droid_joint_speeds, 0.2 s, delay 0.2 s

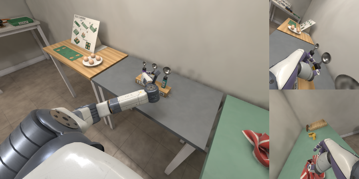R joints 118 43 -134 130 -129 112 31, 510 -334 232, 81 -26 -53, -30 -95 1, 32, tips 15 14 124, 15 79 126, 7 44 74, -10 40 66, -21 40 60. L joints 25 35 -35 99 -31 -78 156, 660 357 115, 95 5 -30, 5 -100 -1, 8, tips 20 -30 124, 17 -61 126, 6 -45 63, -10 -42 56, -22 -41 51. Torso joints 692. Base. Head 40 45. Camera 112 53 586, 54 46 -71, 65 -76 0

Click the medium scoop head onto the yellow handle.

[0.00, 0.00, 0.00, 0.01, 0.00, 0.01, 0.01, 0.66, 0.000, 0.000, 0.000, 0.000, 0.000, 0.000, 0.000, 0.000, 0.000, 0.000, 0.000, 0.000, 0.000, 0.000, 0.000, -0.03, 0.11, -0.06, 0.15, 0.05, -0.11, 0.04, 0.83, -0.005, 0.035, 0.002, -0.002, -0.041, -0.001, 0.000, 0.000, 0.005, 0.000, 0.000, 0.000, 0.000, 0.000, 0.000, 0.001, 0.000, 0.000, 0.00, 0.00, 0.00]
